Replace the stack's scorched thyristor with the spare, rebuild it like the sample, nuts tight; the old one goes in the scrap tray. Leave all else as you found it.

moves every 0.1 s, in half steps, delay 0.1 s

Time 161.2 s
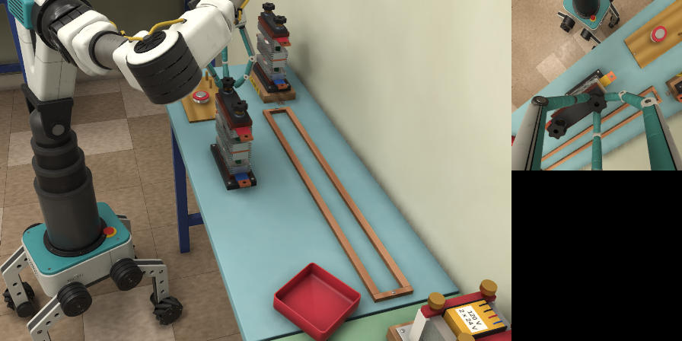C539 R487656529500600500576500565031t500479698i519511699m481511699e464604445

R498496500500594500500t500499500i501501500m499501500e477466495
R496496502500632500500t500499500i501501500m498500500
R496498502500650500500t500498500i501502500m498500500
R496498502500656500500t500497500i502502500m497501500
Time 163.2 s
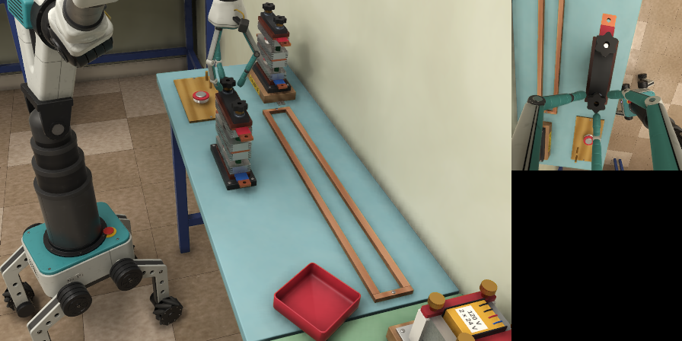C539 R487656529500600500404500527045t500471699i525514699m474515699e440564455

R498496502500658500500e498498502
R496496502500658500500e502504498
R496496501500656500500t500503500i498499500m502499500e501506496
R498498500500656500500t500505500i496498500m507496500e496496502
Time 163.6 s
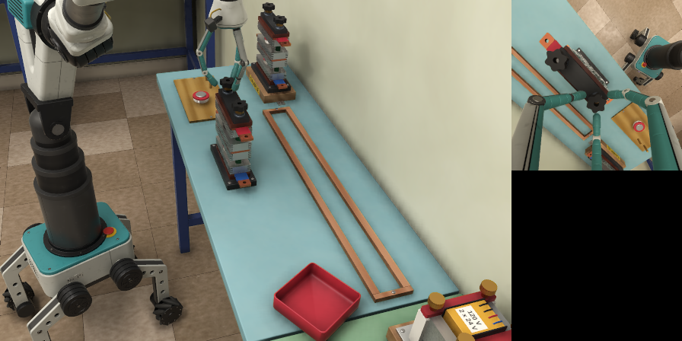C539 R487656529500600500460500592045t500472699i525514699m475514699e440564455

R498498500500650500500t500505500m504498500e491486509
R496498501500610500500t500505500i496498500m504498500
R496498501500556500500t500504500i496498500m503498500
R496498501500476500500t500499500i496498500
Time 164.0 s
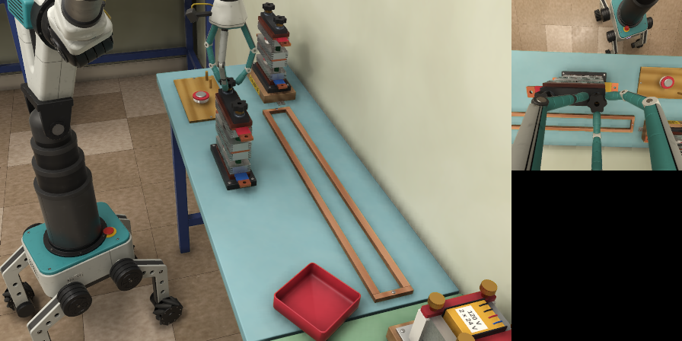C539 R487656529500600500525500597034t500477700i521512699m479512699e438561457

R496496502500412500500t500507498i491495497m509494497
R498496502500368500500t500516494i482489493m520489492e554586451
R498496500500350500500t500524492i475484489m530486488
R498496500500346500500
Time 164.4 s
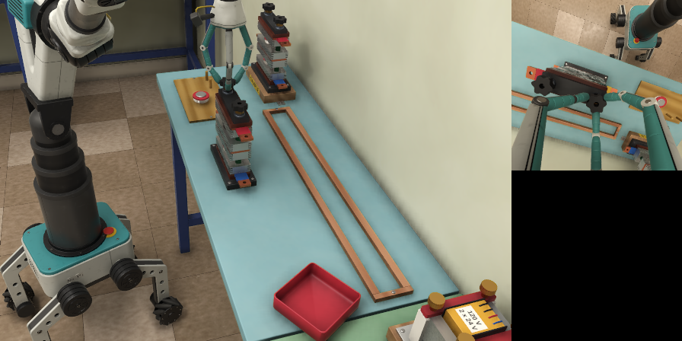C539 R487656529500600500468500595031t500479699i518511699m480511699e445571451

R496494502500344500500t500521493m528486489
R496494502500344498500m527485489e547586474
R496494502500342498500e542576481
R496494502500342498500
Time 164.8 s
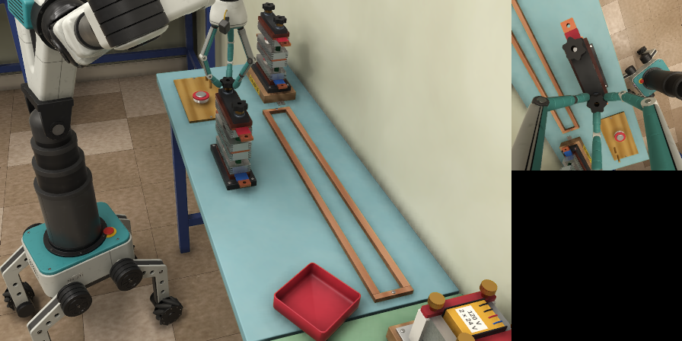C539 R488656529500600500407500536030t500479698i518511699m481511699e453585446

R496494502500342500500t500517495i480486492m523487491
R496494502500342500500t500515496i482488493m521489493
R496494502500344500500t500518495i479487492m523488491
R496492502500344500500t500515495i482488493m521489492e528556498
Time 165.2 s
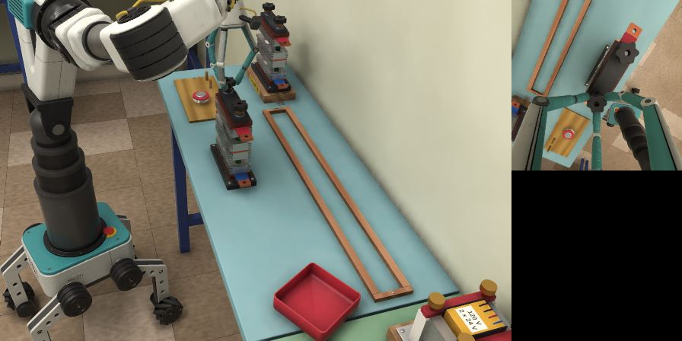C539 R487656529500600500413500451031t500478699i519511699m481511699e460596445

R496492502500344500500e512528498
R496492501500342498500t500518494i479487491m523488491e502512498
R496492501500342498500t500516496i482488493m520489493e502512498
R496492501500342500500t500518495i479487492m523488492e499508496
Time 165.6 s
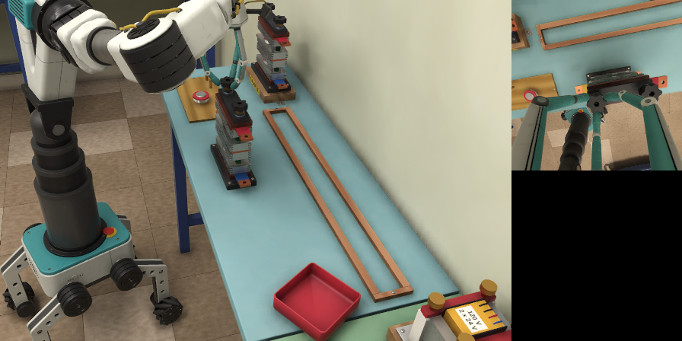C539 R488656529500600500482500402031t500478699i519511699m481511699e461599445

R496492502500342500500t500520493i477485490m526486489e500506498
R496492502500342500500t500522493i475485490m527486489e500504498
R496492502500342500500e499506496
R496492501500342500500t500521493i475485489e504514498
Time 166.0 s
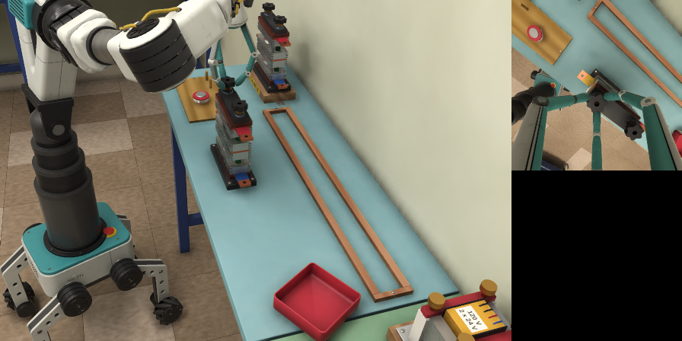C539 R487656529500600500565500424030t500479699i519511699m482511699e461599445

R496492501500344500500e500508498
R498490500500344500500e504514498
R496490501500342500500e500506498
R496490502500342500500i474485489m525484489e510524499
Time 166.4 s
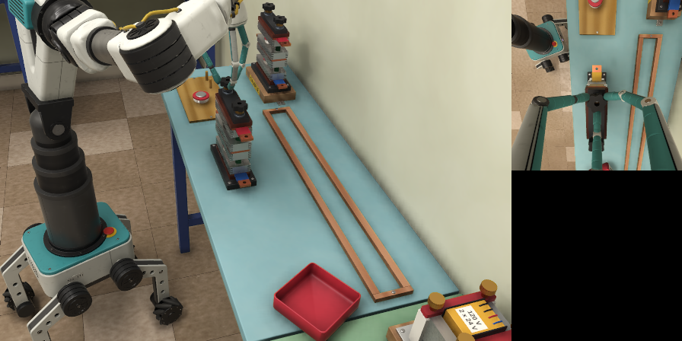C539 R487656529500600500600500501030t500479699i519510699m482511699e461599445

R496490502500350500500e518536502
R496490502500392500500
R498490500500438500500
hold
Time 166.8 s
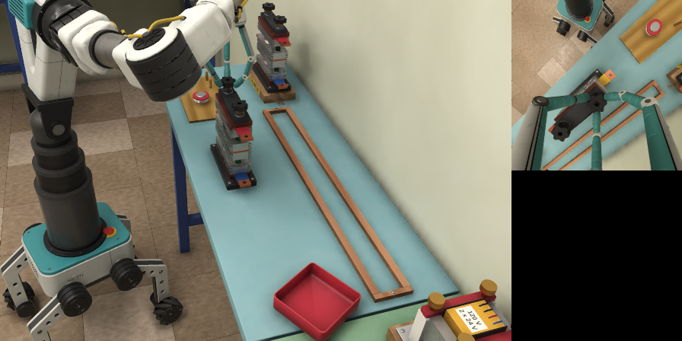C539 R487655529500600500578500563030t500479699i519511699m481511699e464603446

hold
hold
hold
Rt500510497i487492495m513492495
R496490502500508500500t500499500i500500501m500500501
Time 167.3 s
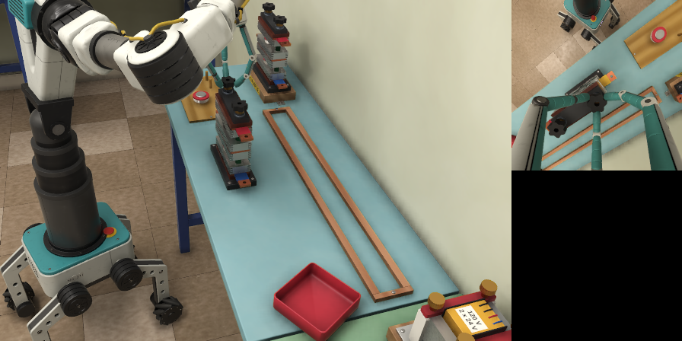C539 R487655529500600500575500566031t500478699i519511699m481511699e464604446

R496492502500548500500i501501500m499500500
R496492502500596500500t500499500i501501500m499500500
R496496502498632500500t500498500i501501499m499501499e471452496
R498498502500650500500t500497500i502501500m498501500
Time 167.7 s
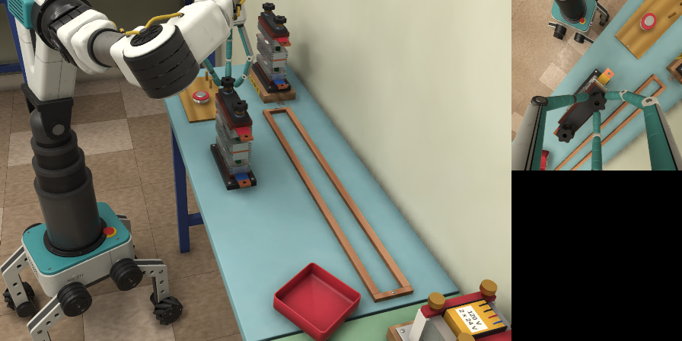C539 R487655529500600500595500531036t500476699i522512699m479512699e461599445

R498500502500654500500t500495500i504502500m495502500e458434499
R498498502500656500500m496502500
R496498502500656500500i502502500
R496498502500658500500e449424513
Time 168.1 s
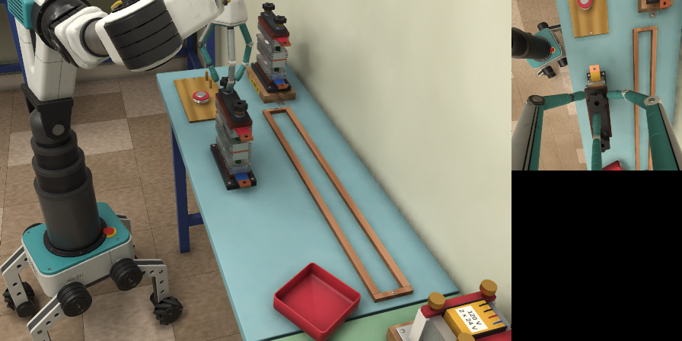C539 R487655529500600500585500447045t500471699i525514699m475514699e455586446

R496498501500658498500
R496498501500658498500
R496498501500656498500e445418529
R498498500500656500500
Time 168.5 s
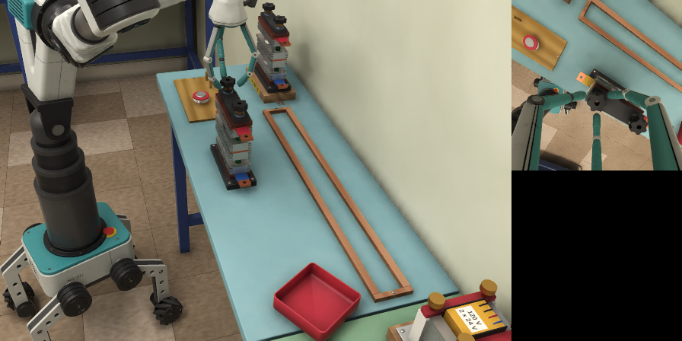C539 R487655529500600500513500401045t500471699i525515699m475515699e446573451

R498498500500656498500e459440527
R498498500500658498500e478470515
R498498500500658498500e490492503
R498498500502658500500e498502498
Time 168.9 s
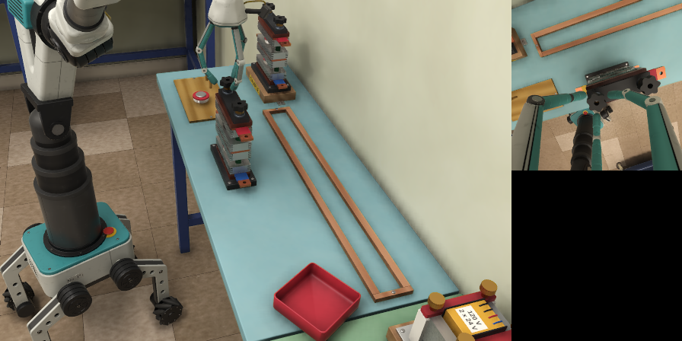C539 R487655529500600500432500427045t500471699i525515699m475515699e441564455

R498498500500656500500e500502498
R496498501500656500500e498500500
R496498501500658500500e503506496
R498498502500658500500e503506496
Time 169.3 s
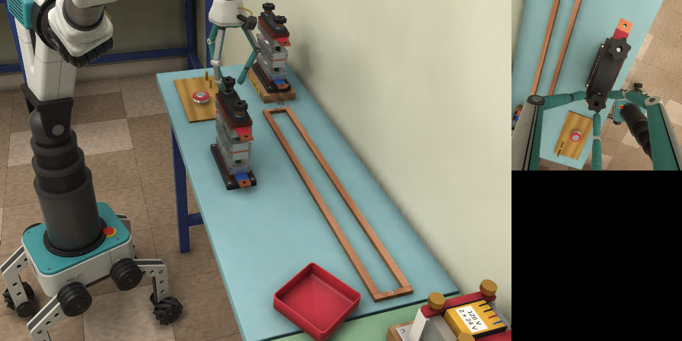C539 R487655529500600500400500506045t500471699i525515699m475515699e440564455

R498498500500658500500e503506496
R498498500500656500500e502502500
R496498501498656500500e500500500
R496498501498658500500t500501500i498498500m502499500e502502500
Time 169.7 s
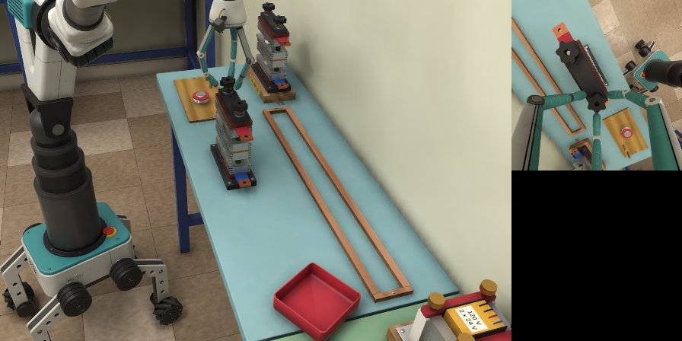C539 R487655529500600500441500581045t500471699i525515699m475515699e440564455

R496498501500658500500t500507500i496497500m504498500e491488509
R498498502500650500500t500509500e491486509
R498498502500610498500t500503500i496498500m504498500
R496498502500554500500t500499500i496498500m504498500e502502498
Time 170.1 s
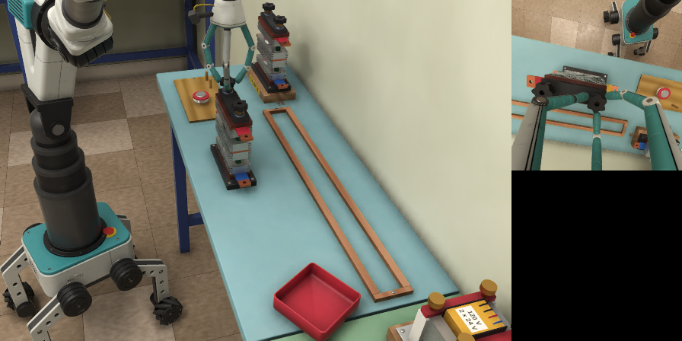C539 R487655529500600500519500598035t500477699i521512699m479512699e438561457

R496498502500476500500i499500500m504498500
R496498501500412500500t500508498i491495497m508495497
R498496500500370500500t500517495i482490493m518489493
R498496500500352500500t500523492i474484489m527485489
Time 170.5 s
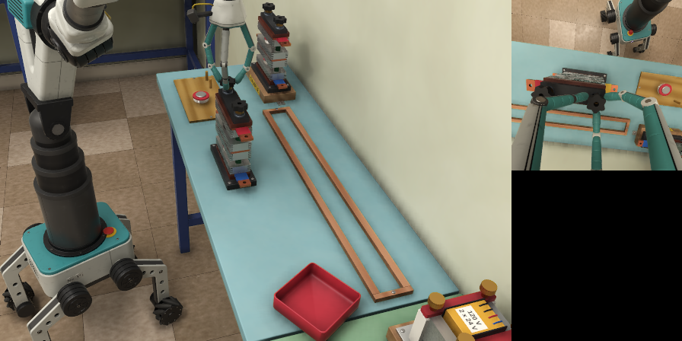C539 R487656529500600500489500599031t500478699i518512699m480510699e443567453

R498496500500344500500
R496496501500342500500t500518495i478485491m524487491
R496496502500342500500t500520494i475483489m526485489e547584474
R496496502500344500500
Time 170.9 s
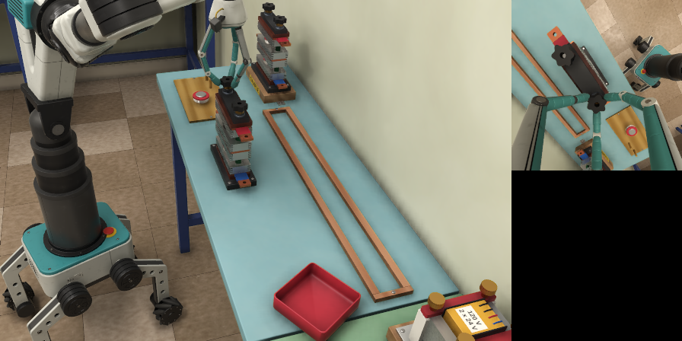C539 R487655529500600500417500555030t500479698i518511699m481511699e451582447

R496496502500344500500t500520494
R496496502500344500500
R496496501500342500500
R496496501500342498500
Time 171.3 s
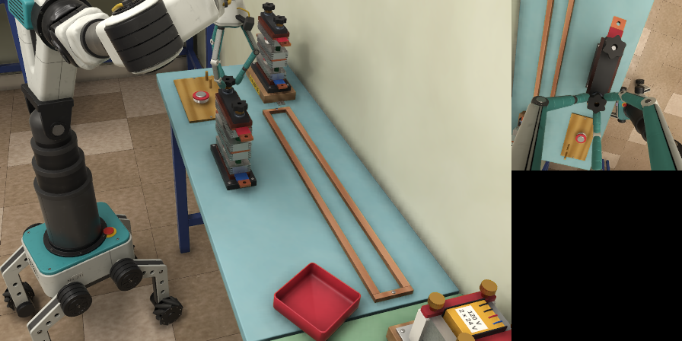C539 R487655529500600500404500471030t500479698i518511699m481511699e458594446

R498496502500344498500e528554498
R496494502500344500500e512524498
R496494502500344500500e498500498
R496494502500342500500e500506498
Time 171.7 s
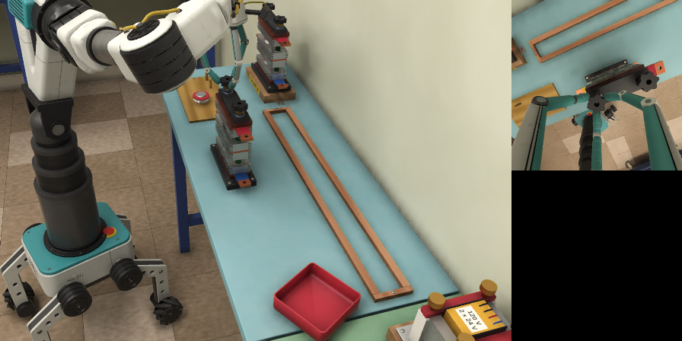C539 R487655529500600500461500408030t500479698i518511699m481511699e461598446

R498496502500342500500e498504496
R496496502500342500500e504514498
R496496502500344500500e502510498
R496496501500344500500e501512496
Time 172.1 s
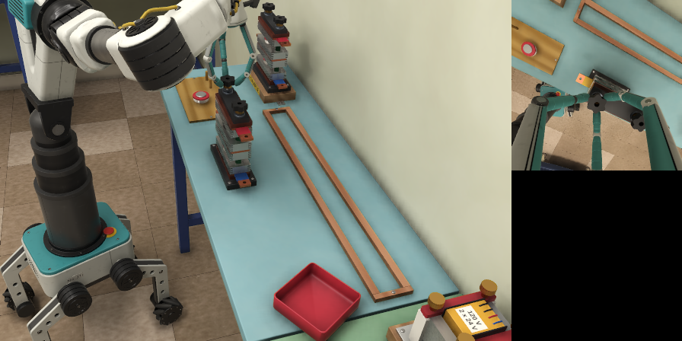C539 R487655529500600500547500412030t500479698i518511699m481511699e461598446

R498496500500344500500e504516498
R498494502500342500500i475483490m526486490e501512496
R498496502500342500500e500506498
R496494502500342500500e502508498
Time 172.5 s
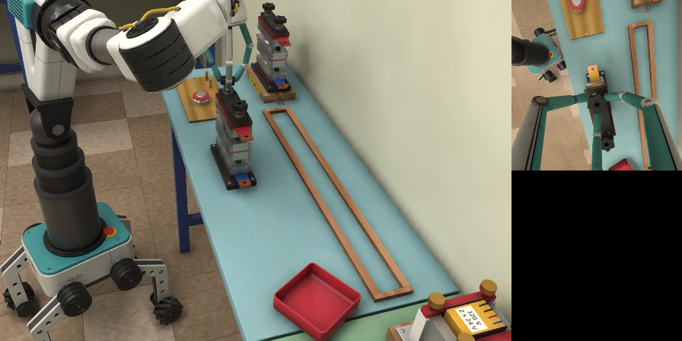C539 R487655529500600500598500480030t500479698i519511699m482512699e461598446

R496496502500342500500
R496496502500350500500e522546499
R498498502500392500500
R498496500500440500500
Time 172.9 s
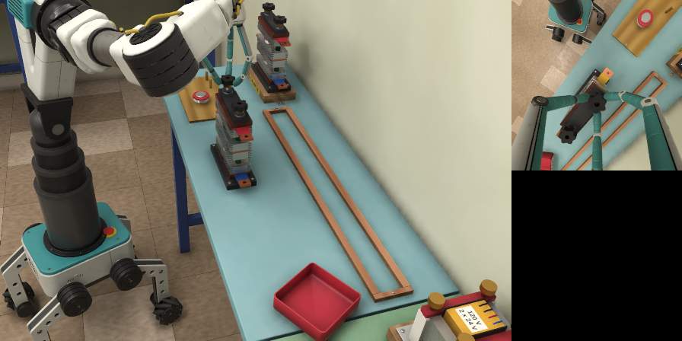C539 R487655529500600500582500557030t500479698i519511699m482512699e463602446

hold
Rt500513497i483488494m517489494
R498496502
hold
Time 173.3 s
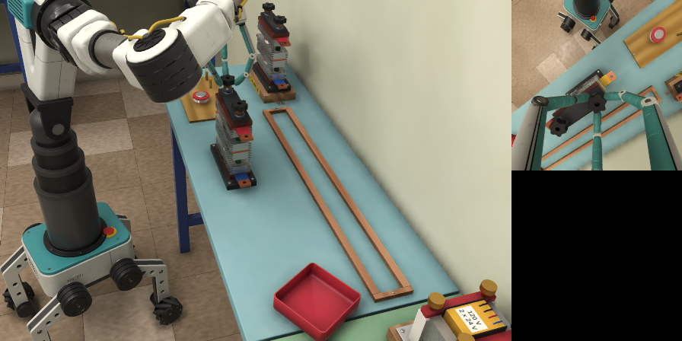C539 R487654529500600500576500565031t500478699i519511699m482512699e464603446

R498490502i482488493
R496480502
R495470511500510500500
R493466527500526500500
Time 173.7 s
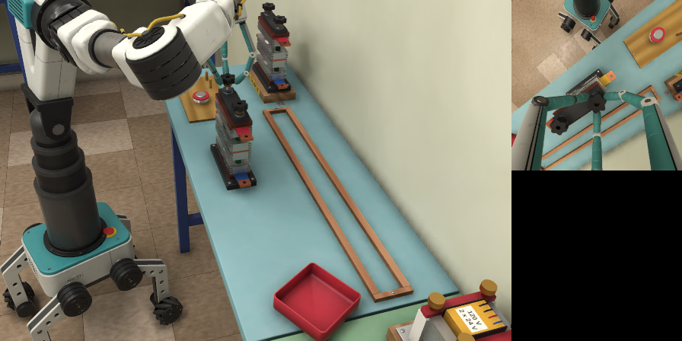C539 R487652529500600500576500565031t500478699i519510699m481511699e463600446

R492480547500556500500
R490506564500590500500
R489532574500618500500
R490548578500634500500t500516495i480487492m520488492e496398565
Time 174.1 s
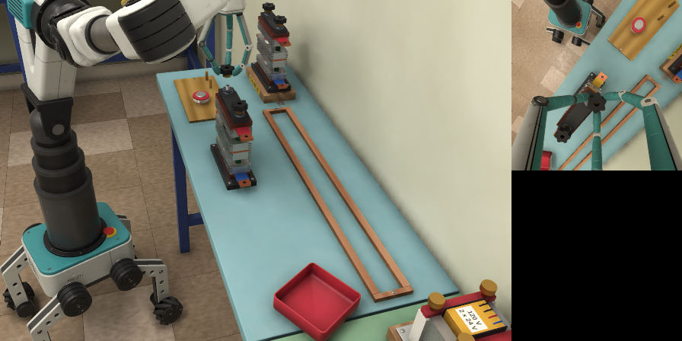C539 R486652537500600500596500528031t500478699i519510699m481511699e461583453

R488554578502640498500t500519494i477485491m522487491e496400577
R488556578502642498500t500521493i474484489m525485489e499404589
R488556578502642498500m525485490e502410598
R490556578502642500500e518438596
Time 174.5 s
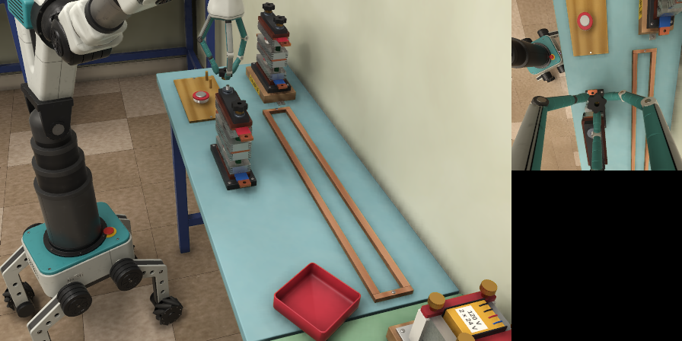C539 R485661550500600499588499452030t500479698i519511699m482511698e461565468

R490556578502642500500e545480583
R490556578502642498500e562508573
R490556578502642498500e573528567
R488558576502642498500e573532567
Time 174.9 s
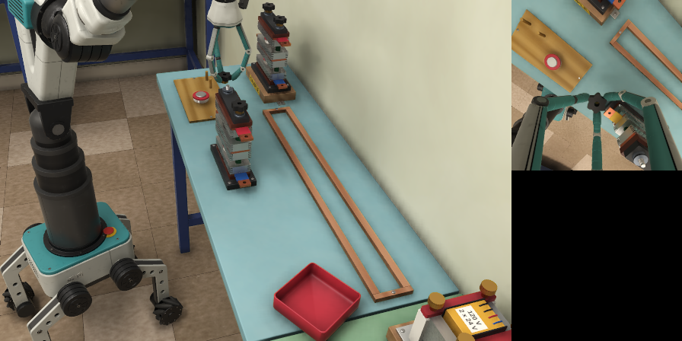C539 R484671563500600499527499404030t500479698i519511699m482511698e469562483

R487564570502642498500e577546563
R488570564502644498500e572552561
R491580558502624500500e568556562
R492590551502590500500e568566560
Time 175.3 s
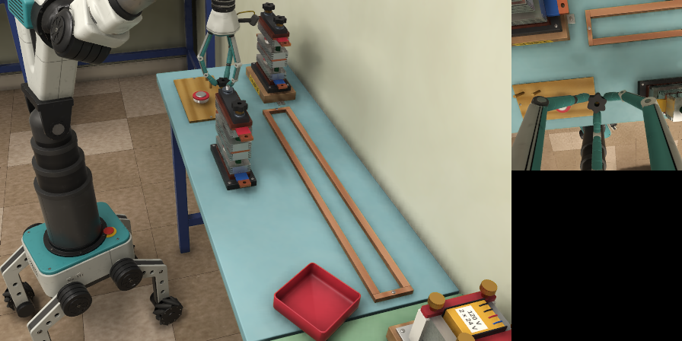C539 R482682574500600499452499412030t500479698i519511699m482511698e480569495

R491598541502552500500e569580550
R494600529t501516495i478486491m521487492e560578543
R494588519502510500500t501513496i482488493m516489494e544560533
R495566509e527540525
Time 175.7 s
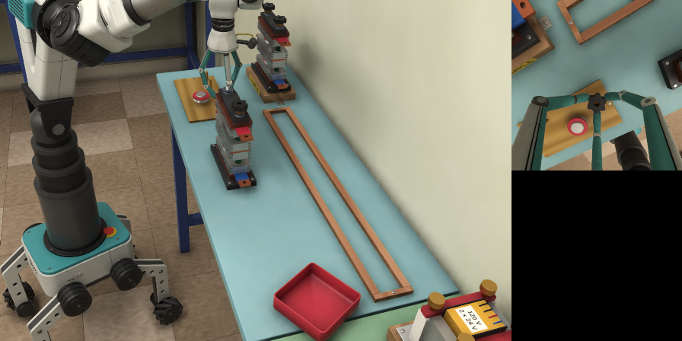C539 R482699579500600500433500426030t500478698i519511699m481511698e490580504

R495540505t500507498i491494497m509495497
R496520501t500501500i500500501m501500500
Rt500499500i501500500m500501500
Rt500499500i501501500m499501500
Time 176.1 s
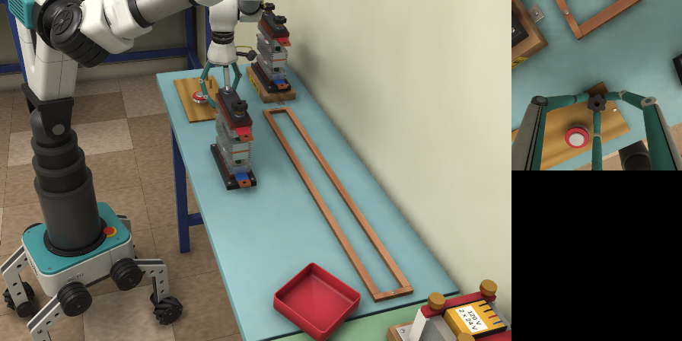C539 R482704580500600500433500426034t500477699i520511700m480512699e492582506

Rt500498500i501501500m499501500
R498498500t500498500i502501500m498501500
Rt500497500i503501500m497501500
Rt500497500i503502500m497501500
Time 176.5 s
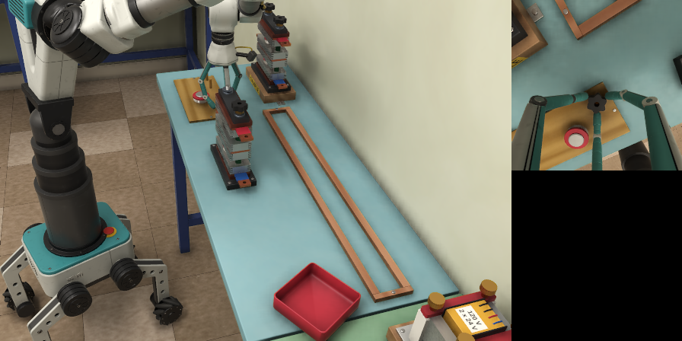C539 R482704580500600500433500426039t500474699i523513699m478514699e492582506

Ri503502500
Rt500498501m498501501
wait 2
R498478500
R498456498
